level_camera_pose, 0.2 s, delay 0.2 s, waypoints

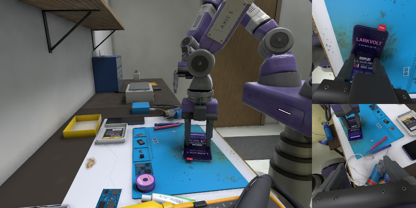R 126 159 750, -13 74 -66, -98 0 19, 94. L 117 260 508, 0 100 0, -98 0 18, 48. Camera 284, -1 28 96, 100 2 0
R532540438487574434402500519094 L529565377500600500402500518048

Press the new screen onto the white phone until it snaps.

R531540437488575435402500518094 L529568377500600500402500518048
